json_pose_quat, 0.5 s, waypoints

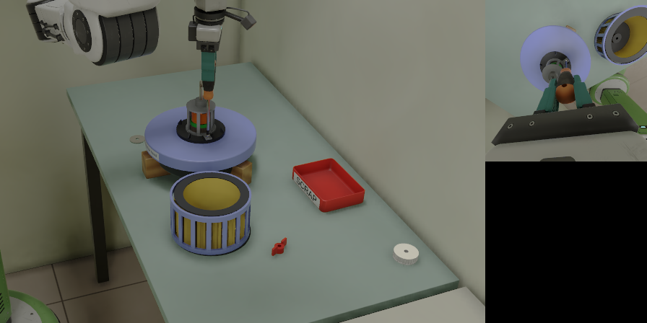R 352 449 282, -1 0 -100, 19 -98 0, 30. Base. Camera 760 -981 998, -18 82 -54, 97 24 3
{"arm": {"position": [0.352, 0.449, 0.282], "rotation": [0.001, 0.995, 0.095, -0.005], "gripper": 0.030}, "base": [0.000, 0.000, 0.000]}

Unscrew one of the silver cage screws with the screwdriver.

{"arm": {"position": [0.352, 0.448, 0.286], "rotation": [0.000, 0.998, -0.056, -0.005], "gripper": 0.021}}
